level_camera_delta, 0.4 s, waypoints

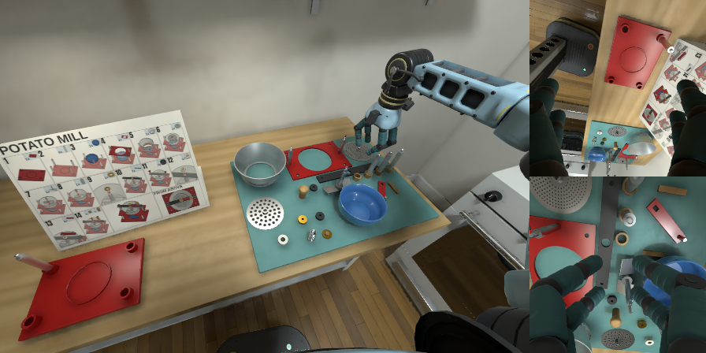R 313 409 477, -1 100 0, 42 0 -91, 28, tips 19 -22 132, 19 22 131, -19 22 131, -19 -22 131. L -498 249 36, 20 97 12, -51 0 86, 112, tips 19 66 131, 19 -66 131, -19 -66 131, -19 66 131. Base. Camera 1412, 0 76 65, 100 0 0

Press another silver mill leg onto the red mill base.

R499499500500500500501t500500500i500500500m500500500r500500500 L499501500500500500500 B500461491
